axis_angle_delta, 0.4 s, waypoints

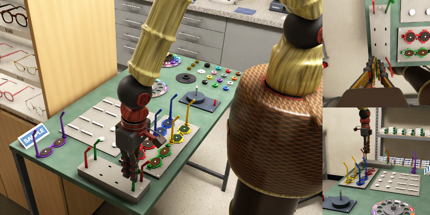R 499 277 93, 5 -4 -100, -42 -91 1, 3. Base. Camera 378 920 754, 6 -83 -55, -100 -9 3

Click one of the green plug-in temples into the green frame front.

position: 0.1 -0.6 5.3; gripper: 0.0
base: 0.0 0.0 0.0
